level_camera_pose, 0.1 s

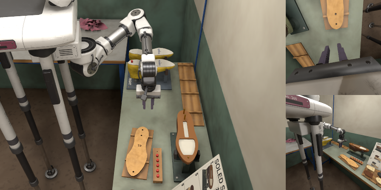R 28 905 926, 0 100 1, -100 0 2, 26. Base. Camera 1041, 0 67 74, 100 0 0
R507726481500600501400500502026 B500500500

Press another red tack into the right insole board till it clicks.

R508730467501600501400501502026
